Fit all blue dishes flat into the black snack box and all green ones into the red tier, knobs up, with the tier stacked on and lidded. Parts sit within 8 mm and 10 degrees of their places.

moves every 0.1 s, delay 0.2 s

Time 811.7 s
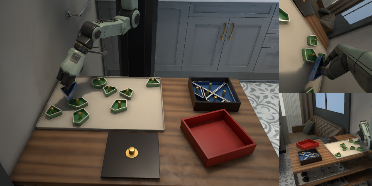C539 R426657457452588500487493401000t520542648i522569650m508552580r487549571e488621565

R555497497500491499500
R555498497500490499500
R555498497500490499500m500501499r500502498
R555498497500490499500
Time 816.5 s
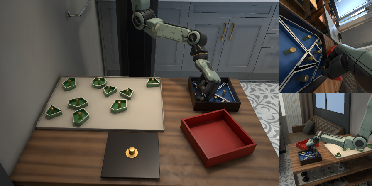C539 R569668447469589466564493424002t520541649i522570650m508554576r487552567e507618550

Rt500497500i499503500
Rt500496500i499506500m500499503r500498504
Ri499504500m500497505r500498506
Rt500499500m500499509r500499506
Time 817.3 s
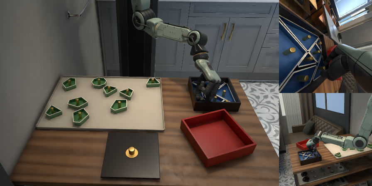C539 R569666447469589466564493424008t519537649i521576651m508553585r487549577e507618550

R496477488500502492500m500500503
R495481481499503488500
R494485477498504486500m500500502
R494489479499504487500
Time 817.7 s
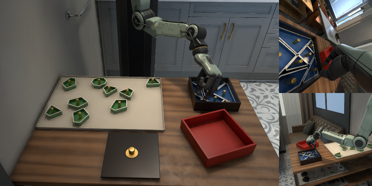C539 R568657442478591466561486422008t520537649i521576651m508552589r487548579e506618549

R496491483499503489500
R498494488499502493500
R498497493499502496500
R499498497499501498500
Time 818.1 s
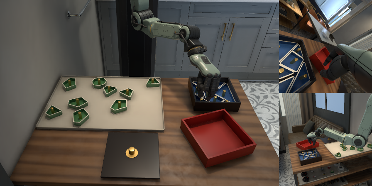C539 R567653434491593465554475420008t520537649i521576651m508552589r487548579e505618547

R500499499499500499500
hold
hold
hold
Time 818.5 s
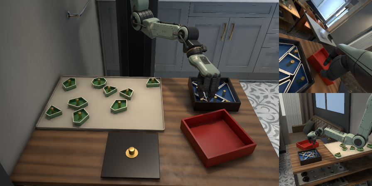C539 R567653433493593464553473419008t520537649i521576651m508552589r487548579e504618547

Rt500494501i500508501m499501505r500500502
Rt499478503i499525503m498505526r499499519
Rt500463501i502532502m497531551r498516549
Rt500460497i503535497m498560551r497552562
Rt501472496i502525496m499566530r498568543
Ri505515497r499557515
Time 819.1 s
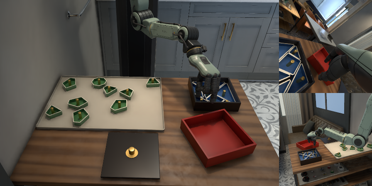C539 R567653433493593464553473419059t519508652i522605653m506569633r485553618e504618547

Rm500518500r500530499
Rr500514498
Rt500499500i501501500
R499500499t500506501i500496501m500498500r500498500
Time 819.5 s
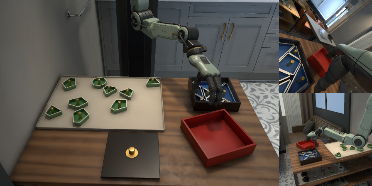C539 R567653433493593464553473419115t520488648i527625649m505625650r484622646e504618547

R499497496500501498500t500510501i500492501m500495500r500493500
R498495492499502495500t500512501i500491500m500492500r500490500
R496497487498502491500i500494499m500490500r500490500
R495500483498503489500t500506500m500489500r500489500
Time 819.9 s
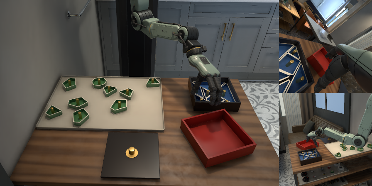C539 R567652432495593464551472419105t520494648i527615652m505622650r484620646e504617546

R495503480497504487500t500503499i500496499m500489500r500489500
R495505479496504487500t500503498i500493499m500489499r500489500
R495508482496503489500t500506500i500491500m500490500r500490500
R496509486497503491500t500508500i500490500m500490500r500490500
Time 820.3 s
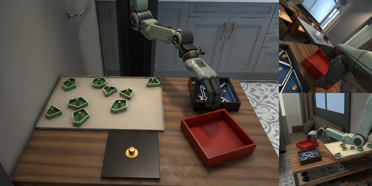C539 R565653424509592461541461418087t520502649i527609650m505608650r484606646e503617544

R498510493498502494500t500510500i500489500m500489500r500489500
R499509497t500509500i500489500m500489500r500489500
Rt500509500i500489500m500489500r500495500
R500502500t500510500i500490500m500495500r500495500
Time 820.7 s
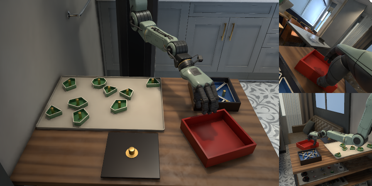C539 R564656418518589457534454418063t520513649i527596650m505594650r484592646e502617543

Rt500510500i500495500m500495500r500496500
Rt500500499i500499500m500499500
Rt500503499i500496499m500496499
Ri500498500m500499500
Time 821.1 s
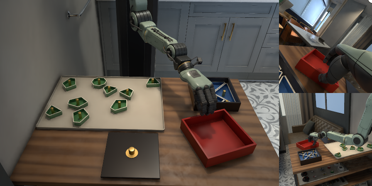C539 R564657418518588457534453418042t520524649i527585650m505585650r484585646e502617543

Rt500505500
Rt500504500
Ri500498500m500499500
R500506500i501500500m500499500
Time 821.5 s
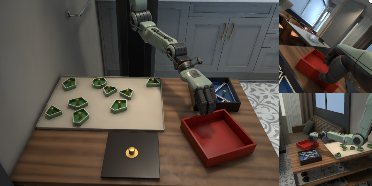C539 R564657418518588457534453418038t520526648i527583650m505584650r484584646e502617543

R500513500i500501500
R500523500
R500528500i500498500m500498500r500498500
R500520501t499504500i500495500m500495500r500495500
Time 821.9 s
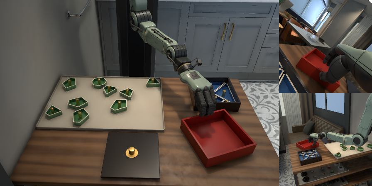C539 R564661418518588457534453418036t520528648i527583650m505583650r484584646e502617543

R500508500i500495500r500495500
Ri500495500m500495500r500495500
Rt500503500i500495500m500495500r500495500
Rt500503500i500494500m500495500r500495500
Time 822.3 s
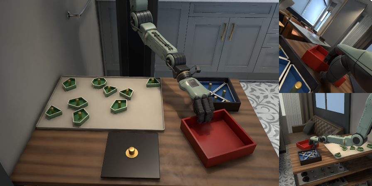C539 R564669418518588457534453418028t519532648i527579650m505579650r484579646e503617542

Rt500503500i500494500m500495500r500494500
Rt500504500i500494500m500495500r500494500
Rt500504500i500494500m500495500r500494500
Rt500504500i500494500m500495500r500494500
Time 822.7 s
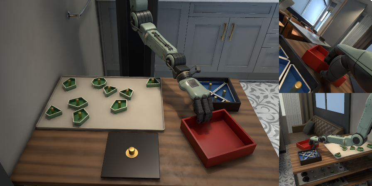C539 R564669418518588457534453418019t519534648i527573650m505573650r484574646e503617542

Rt500504501i500494500m500495500r500494500
Rt500504500i500499499m500495500r500494500
Rt500501500i500497499m500498500
Rt501511496i500490496m500498498r500497499
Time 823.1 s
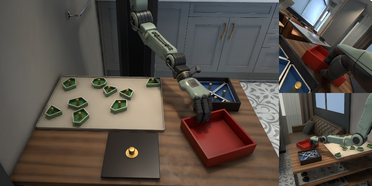C539 R565668418518588457534453418008t519539649i527567651m506566650r484565646e503617542

Rt502523492i499484495m500495497r501495498
Rt503531488i499480492m500492496r501494497
hold
Rt503531488i498481492
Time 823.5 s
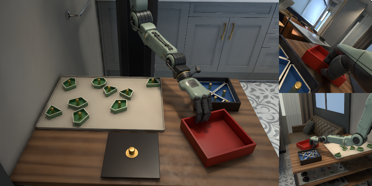C539 R564669418518589457534454418004t520541648i528565650m505564649r484563646e503617542

R500499500t503531487
R500492500
R500483501
R502472506498501499500
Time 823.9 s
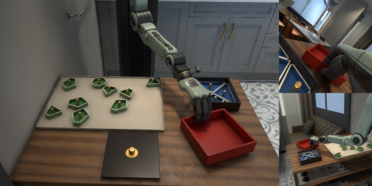C539 R564669418518589458534454418003t520541648i529564650m505563649r484562645e503617542

R505467515499502499500
R510473531499504500500
R515481544499506500500
R517487551499506500500
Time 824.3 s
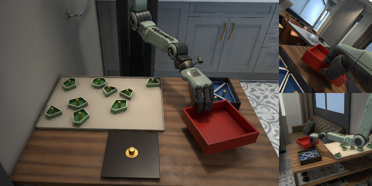C539 R566657423517589457532454417003t520542648i529564650m505563649r484562645e502618546

R518489552499506500500
R517491552499507500500
R517492552499507500500
R517493552499507500500
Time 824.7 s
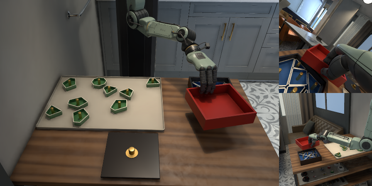C539 R574651448512589455522454414002t520542648i529564650m505563649r484562645e497621561

R518493552499507500500
R517494550499506500500
R516497547500506500500t502530487i497480491
R513500540500505500500
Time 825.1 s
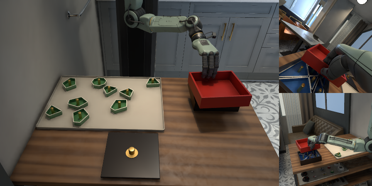C539 R581648471507588453513453413002t520542648i529564650m505563649r484562645e495621566

R511503531500504500500
R507506521
R504506512500501501500
R502504506
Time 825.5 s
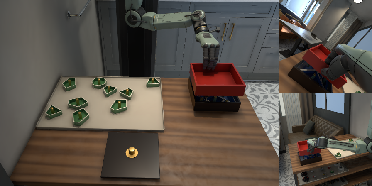C539 R586650485505588453507453412002t519542648i524564650m505562649r484561645e496621567

hold
R500499501499500500500
hold
hold
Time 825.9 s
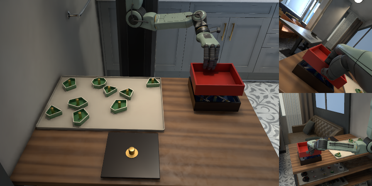C539 R586651486504589454507454412002t519542648i524564650m505562649r484561645e496621567

R500501500500499501500
R501504499501499501500
R501505499502499501500
R500504499502498501500t502530488r500498499
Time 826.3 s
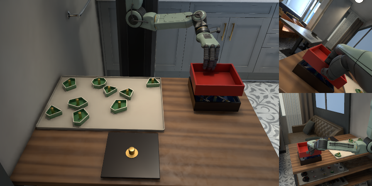C539 R586652486503589455508455411002t519542648i524564650m505562649r484561645e496621567

R500504499502498501500
R500504499501499501500
R501502500500499501500
hold
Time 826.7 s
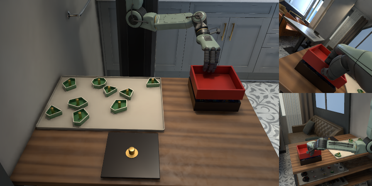C539 R586654486503591459510459409002t519542648i524564650m505562649r484561645e497621566

hold
hold
R499500500499501500500
R498501500
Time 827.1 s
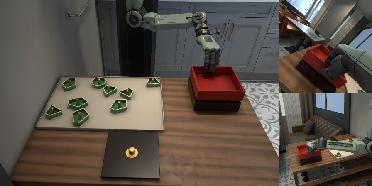C539 R587655486503591459511459409002t519542648i524564650m505563649r484561645e497621566

R499502500
R499503500
R500504500
R500504500
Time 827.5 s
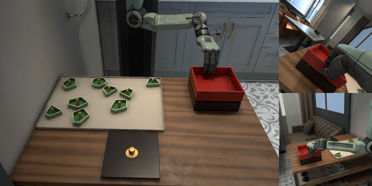C539 R586656485502591459510459409002t519542648i524564650m505563649r484561645e497621566

hold
hold
hold
R500496500
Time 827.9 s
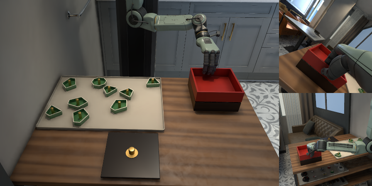C539 R586657485502591459510459409002t519542648i524564650m505562649r484561645e497621566

R500493501t501530488m501495498
R500492501
R500493500
R499495500
hold
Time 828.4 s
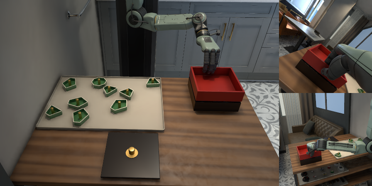C539 R586655486503591459511459409002t518542648i524564650m505563649r484562645e497621566

hold
R500499500
hold
R500500500499501500500
R500502501499501499500
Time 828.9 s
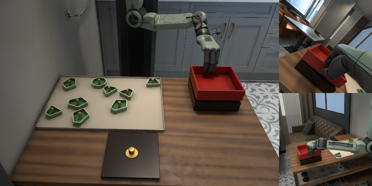C539 R586654485502591459510459409002t518542648i524564650m505563649r484562645e497621566

R500503501
R500504500
R500504500
R500503500
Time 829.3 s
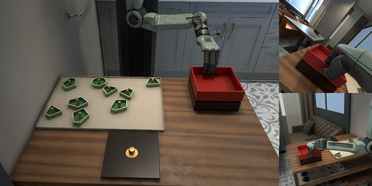C539 R586656486503591459509459409002t518542648i524564650m505563649r484562645e497621566

hold
hold
hold
R500501500500500500500t500516495i502488496m500497499r500499500
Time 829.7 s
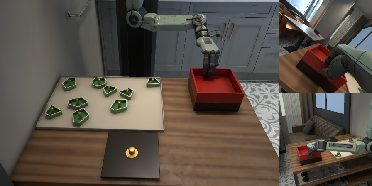C539 R586657485503591459509459409002t518542648i524564650m505563649r484562645e497621566

Rt500499500i500499500m500499500r500499500
Ri499500500m500501500r500501500
Ri499500500
Rt500500499i500500499m500501499r500502500
R499498501i500501500m500502500
